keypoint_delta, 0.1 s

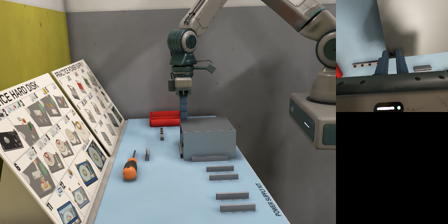R 40 258 1014, 0 100 0, -2 0 -100, 14. Base. Camera 369, -1 24 97, 100 3 0

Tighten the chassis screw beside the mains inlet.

R499500501502500498502500498 B500500500
